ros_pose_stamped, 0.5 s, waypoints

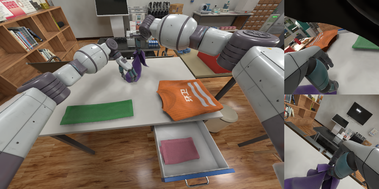R 1007 -57 1002, 18 3 -98, 97 17 18, 1, tips 21 46 154, 29 68 155, 5 67 155. L 826 42 865, -6 -8 -100, 53 84 -10, 52, tips 22 -22 153, 30 -94 154, 6 -94 155. Base. Head -6 49. Camera 226 -8 1350, 66 -6 -75, -10 -100 0
right_pose: {position: {x: 1.0075, y: -0.0566, z: 1.0017}, orientation: {x: 0.639, y: 0.763, z: 0.069, w: 0.059}}
right_gripper: {position: 0.0012}
right_thumb: {thumb_x: 0.0214, thumb_y: 0.0462, thumb_z: 0.1541}
right_index: {index_x: 0.0291, index_y: 0.0683, index_z: 0.1549}
right_middle: {middle_x: 0.0053, middle_y: 0.0673, middle_z: 0.1554}
left_pose: {position: {x: 0.8256, y: 0.0416, z: 0.8650}, orientation: {x: -0.279, y: -0.959, z: 0.045, w: 0.018}}
left_gripper: {position: 0.0519}
left_thumb: {thumb_x: 0.0216, thumb_y: -0.0218, thumb_z: 0.1534}
left_index: {index_x: 0.0296, index_y: -0.0940, index_z: 0.1545}
left_middle: {middle_x: 0.0063, middle_y: -0.0942, middle_z: 0.1545}
base: {forward: 0.0000, left: 0.0000, turn_left: 0.000}
head: {pan: -0.098, tilt: 0.851}

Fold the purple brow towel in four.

right_pose: {position: {x: 1.0073, y: -0.0566, z: 1.0017}, orientation: {x: 0.640, y: 0.763, z: 0.069, w: 0.059}}
right_gripper: {position: 0.0000}
right_thumb: {thumb_x: 0.0249, thumb_y: 0.0774, thumb_z: 0.1415}
right_index: {index_x: 0.0288, index_y: 0.0503, index_z: 0.1473}
right_middle: {middle_x: 0.0065, middle_y: 0.0555, middle_z: 0.1496}
left_pose: {position: {x: 0.8299, y: 0.0208, z: 0.8532}, orientation: {x: -0.303, y: -0.951, z: 0.051, w: 0.018}}
left_gripper: {position: 0.0521}
left_thumb: {thumb_x: 0.0215, thumb_y: -0.0220, thumb_z: 0.1534}
left_index: {index_x: 0.0298, index_y: -0.0948, index_z: 0.1547}
base: {forward: -0.0001, left: 0.0000, turn_left: 0.000}
head: {pan: -0.099, tilt: 0.852}
